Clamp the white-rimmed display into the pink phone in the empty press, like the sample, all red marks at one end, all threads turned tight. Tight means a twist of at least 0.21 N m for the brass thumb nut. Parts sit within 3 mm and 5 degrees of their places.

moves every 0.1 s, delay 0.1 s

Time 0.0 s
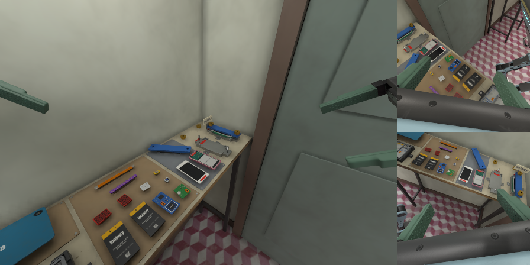C530 R557529306428558538520465591110e637559260 L438523290579558517498530405110e364552245

hold
B500498504
B499494514
B497488527
B496481540
B495476551
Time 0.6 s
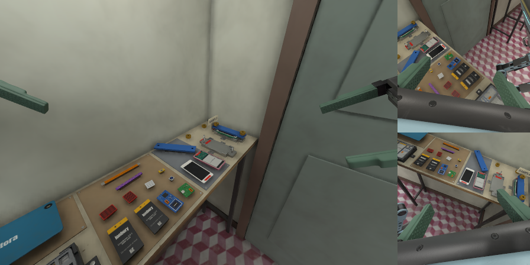C530 R557529306428558538519465591110e638559258 L438523290580558517498530405110e365552248

B495472561
B495469568
B495466572
B494465575
B494466574
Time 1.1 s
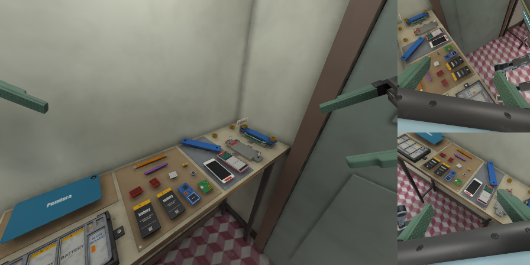C530 R557529306428558538519465592110e637559257 L438523290580558517499530405110e364552250

B495468571
B496470565
B496474557
B496479546
B497484535
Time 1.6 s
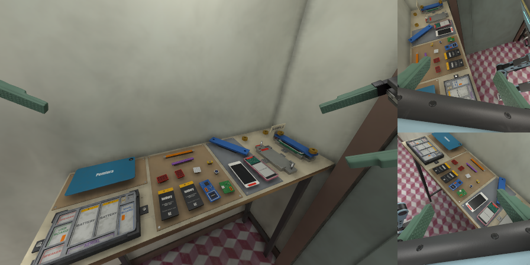C530 R557530306428558538519465592110e637559258 L438523290579558517499530405110e364552248

B498490522
B499496509
hold
hold
hold
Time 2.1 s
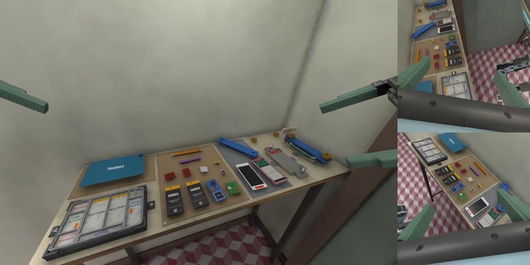C530 R557529306428558538519465591110e637559260 L438523290579558517498530405110e365552245

hold
R501504503499502500500
R501509506498505500494
R502516512496509500500
R504524517494513500489
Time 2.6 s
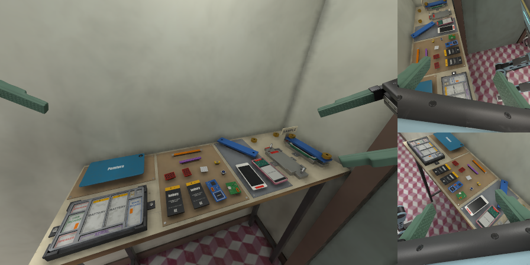C530 R557532307430558540524467591104e638559259 L438523290579558517498530405110e365552245

R506532523493517501500
R506537527492521502488
R507540529493523503500
R507541529494524504493
R507541530495524506500
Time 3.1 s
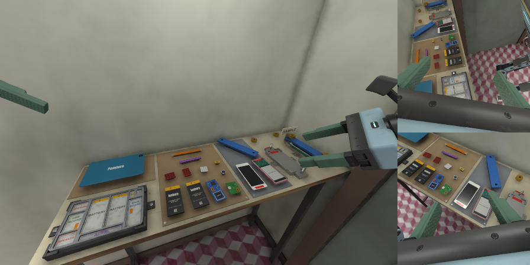C530 R560551321445563555557480580075e640561254 L438523290579558517498530405110e365552245

R506541530496524506500
R506540529497523507500
R506538528498522508500
R506533524499519507500
R505526519500516506497
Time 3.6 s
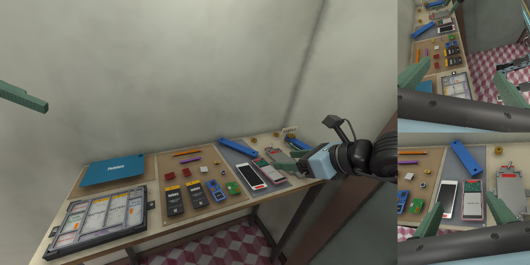C530 R563572337463561570587495550074e638570254 L438523290579558517498530405110e365552245

R503518513501511504500
R501511508501506502500
R501506504500503501500
hold
hold
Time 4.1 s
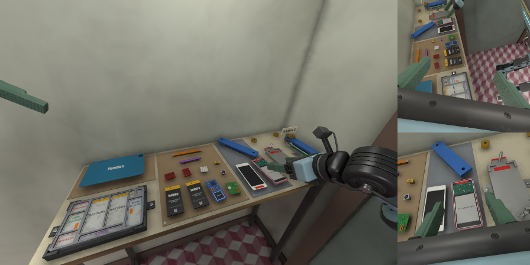C530 R564580343470559575593500536071e635577255 L438523290579558517498530405110e364552245

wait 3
R499502502
R498506504
R496511508
R495515510
R494517511501500501500
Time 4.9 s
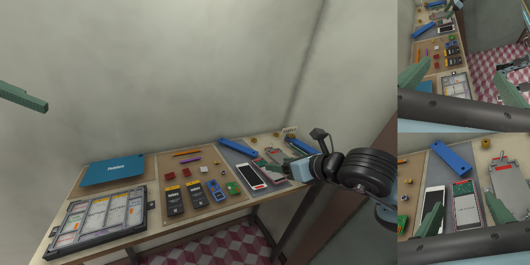C530 R563582344470559575593500536071e633579256 L438523290579558517498530405110e364552245

R495517509
R497514505
R499510503
R499507501
R500504500
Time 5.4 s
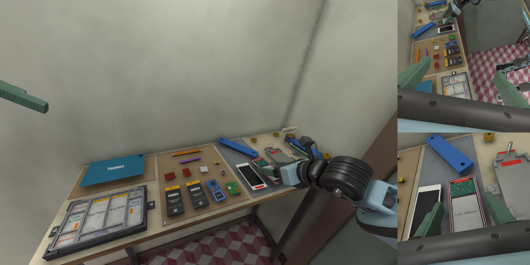C530 R561590349470558576593501536071e630585257 L438523290579558517498530405110e364552245

hold
hold
R500500500500500500481
hold
hold
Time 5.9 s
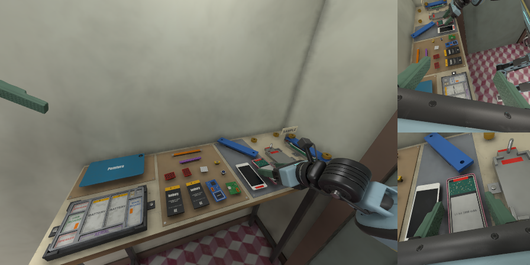C530 R561591348470558576593501536065e630585256 L438523290579558517498530405110e364552245

hold
hold
R500500500500500500492
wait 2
R500497500
R500493500
R503484502
R507475505500501500500
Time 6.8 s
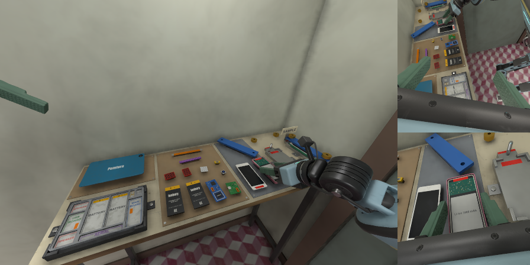C530 R562587349470558576593501536057e630584257 L438523290579558517498530405110e364552245

R514469511
R521469516500502500500
R528481520500503500500
R531498521500503500500
R528516519
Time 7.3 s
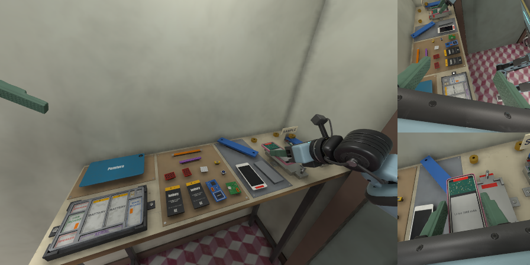C530 R572576356472558577594501533057e631579261 L438523290579558517498530405110e365552245

R522527515500501500500
R514525509
R507517505501501500500
R503509502
hold
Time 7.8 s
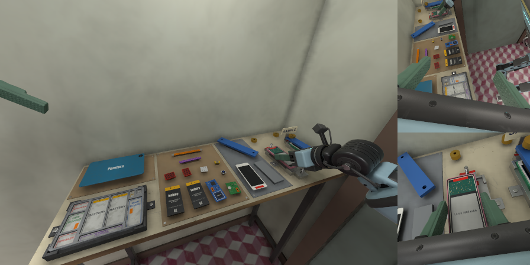C530 R580587363474558577595501532057e632580258 L438523290579558517498530405110e364552245

hold
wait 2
R504500501
R508501502
R508501503
R506501502500500499500
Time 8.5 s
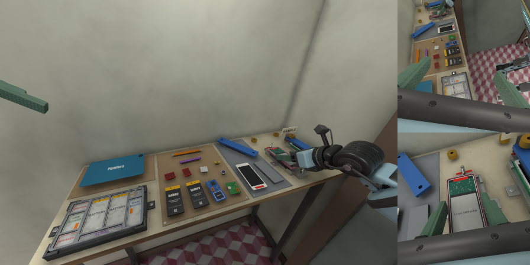C530 R583587363474558577595501531057e633580257 L438523290579558517498530405110e364552245

R503501501
R502502500
R501504500
R500505500
R500506500
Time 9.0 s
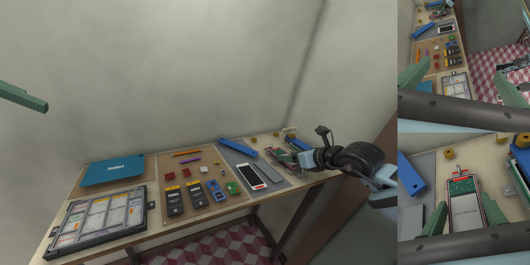C530 R584589364474558577595500531057e633580256 L438523290579558517498530405110e364552245

R500505500
R500503500
hold
hold
hold
R500500500500500500510
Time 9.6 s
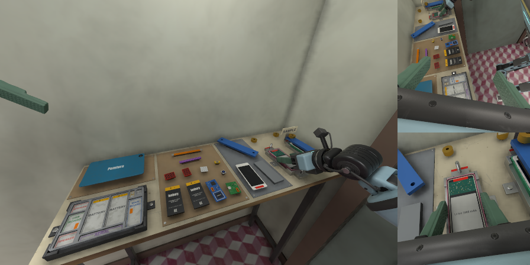C530 R584591364474558577595500531057e633581256 L438523290579558517498530405110e365552245

hold
hold
hold
R500498500
R500495500
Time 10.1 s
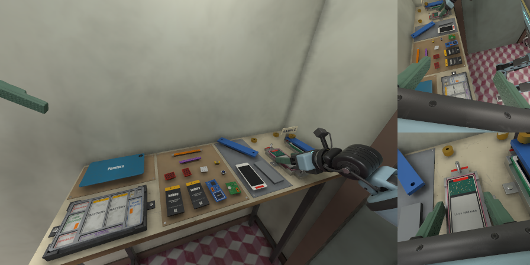C530 R584591364474558577595500531067e633581256 L438523290579558517498530405110e364552245

R499491499500499498500
R497487499499497495500
R494486497499492489500
R490488494499486481500
R486491492498480475500
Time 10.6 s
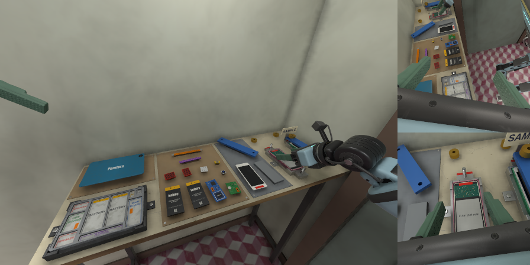C530 R582585363475562575591489540067e633578258 L438523290579558517498530405110e364552245

R483494491497475471500
R482496490496472469500
R481497490496470470500
R481497490496469472500
R482498489495468473500
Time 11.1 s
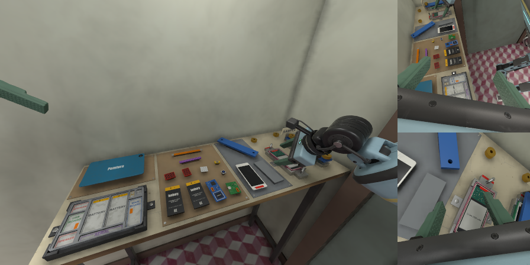C530 R573582357480577560544452576067e629572268 L438523290579558517498530405110e365552245

R482498489495467474500
R481498489495465476500
R482498489494464477500
R482498489493464479500
R481498489493463481500
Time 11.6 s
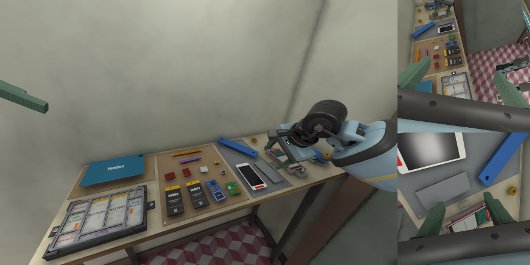C530 R562581351487591539459459581067e620565281 L438523290579558517498530405110e364552245

R481499490492462482500
R482499489492461484500e485483516
R482499489491461486500e489475513
R483499489491461488500e489472512
R482500489490460490500e485474513
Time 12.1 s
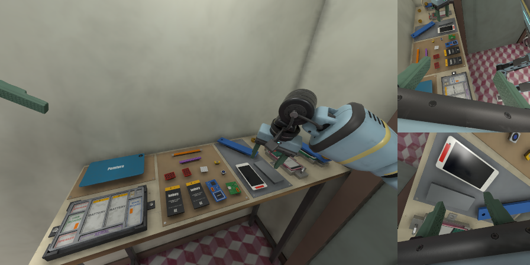C530 R553581345493598520409486539067e613557288 L438523290579558517498530405110e364552245

R483501490490461492500e485477511
R484501491491465494500e485478510
R487501492492472496500e488483507
R492501494495481497500e491491505
R496500497497489499500
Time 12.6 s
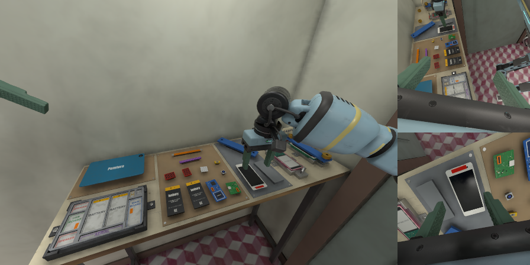C530 R545581340499600501402500479067e606546294 L438523290579558517498530405110e365553245

R499501499
hold
hold
hold
R499503501
R499507502
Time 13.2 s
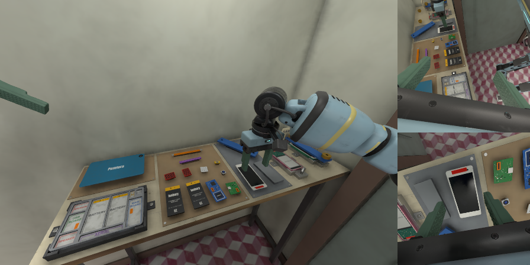C530 R544582339500600500404500473067e604545295 L438523290579558517498530405110e364553245

R499512503
R498516504
R498518504500499500500
R498518503
R499514502
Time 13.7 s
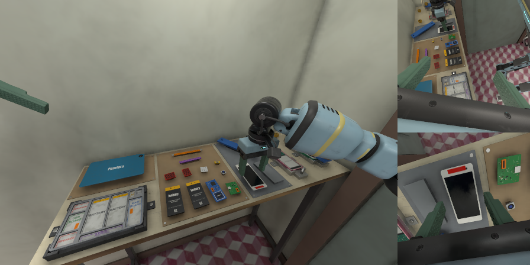C530 R543589341500600499404500472067e603548295 L438523290579558517498530405110e364553245

R500510501
R500506500
R500503500
hold
hold
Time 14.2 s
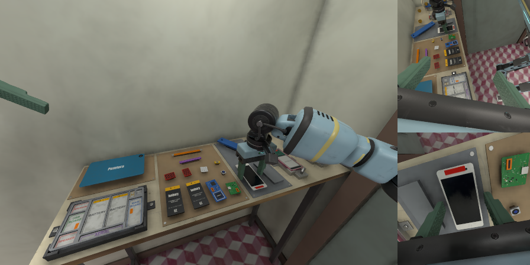C530 R543593342500600500404500472067e603551295 L438523290579558517498530405110e364553245

R500500500500500500480
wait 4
R500500500500500500492
hold
hold
R500497500
R500494501500501500500
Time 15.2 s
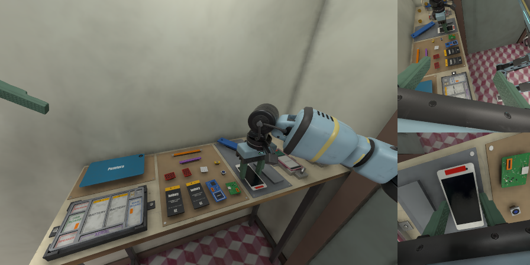C530 R543593342500600500404500472053e603551295 L438523290579558517498530405110e364553245

R502491502500507500500
R505490503500514500500
R510491505500524500500
R514492507500533500500
R517494509501540500500
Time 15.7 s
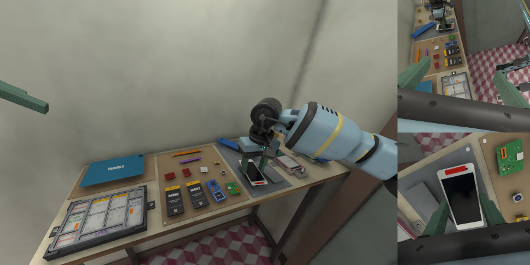C530 R545589343500600500400500493053e604549295 L438523290579558517498530405110e364553245

R518496509501543500500
R518497509500544500500
R518497510500544500500e506495496
R518498510501544500500
R518498509501544500500
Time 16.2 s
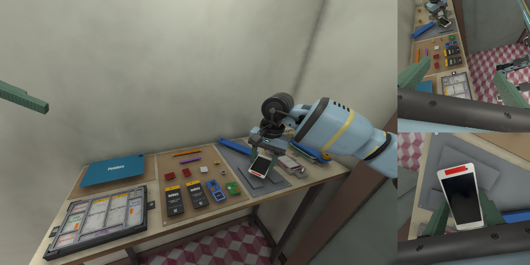C530 R555586349499600500431500572053e607547293 L438523290579558517498530405110e365552245

R518498509500544501500
R518499510500544500500
R518500510500544500500
R518500509501544500500
R518500509501544500500
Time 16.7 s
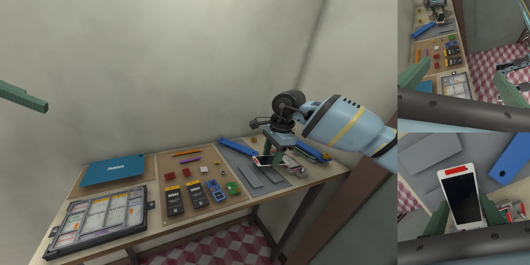C530 R564586354499600500499500600053e609547292 L438523290579558517498530405110e365552245

R518501509500544500500
R518502510500544500500
R517502510500543500500
R516502509500540500500
R515503507500536500500
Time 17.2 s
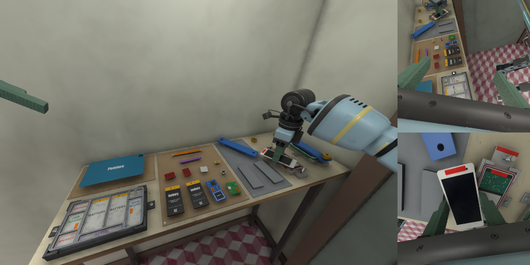C530 R574586359499600500573501568053e609547292 L438523290579558517498530405110e365552245

R511503505501526500500
R507501503501517500500
R503500502500508500500
hold
hold
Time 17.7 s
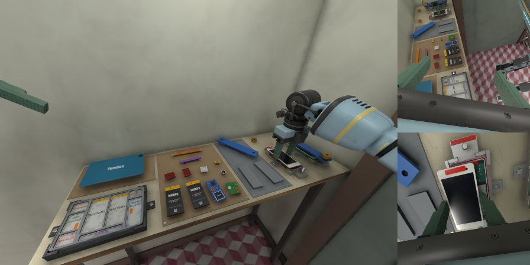C530 R579588362499600501595501531053e609548292 L438523290579558517498530405110e364552245

R500500500500500500500
R501500500
R506501502
R510502504
R510503503
R508504502
